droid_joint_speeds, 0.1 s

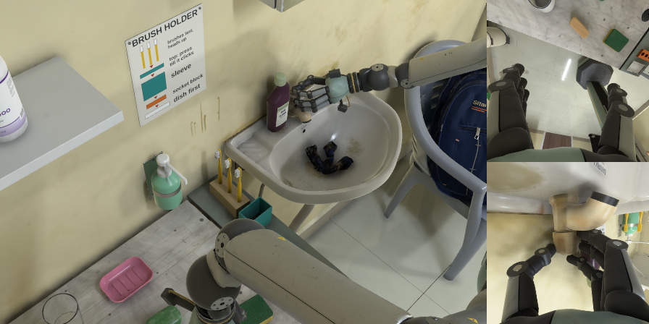R joints 73 63 -114 77 21 15 -4, 724 -374 175, 82 49 -31, -51 86 0, 35, tips 0 -27 144, 23 22 147, 0 25 146, -23 3 144. L joints -18 133 9 109 -62 33 -142, 460 446 339, 0 0 -100, 0 -100 0, 126, tips 0 76 145, 23 -74 147, 0 -74 147, -23 -74 147. Torso joints 858. Base. Camera 233 755 1259, 34 -57 -75, -85 -53 1

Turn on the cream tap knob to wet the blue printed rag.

[0.00, 0.00, 0.00, 0.00, 0.00, 0.00, 0.00, 0.85, 0.000, 0.023, -0.012, 0.000, -0.016, -0.006, 0.000, -0.016, -0.001, 0.000, -0.011, -0.006, 0.00, 0.00, 0.00, 0.00, 0.00, 0.00, 0.00, 0.00, 0.000, 0.000, 0.000, 0.000, 0.000, 0.000, 0.000, 0.000, 0.000, 0.000, 0.000, 0.000, 0.000, 0.000, 0.000, 0.00]
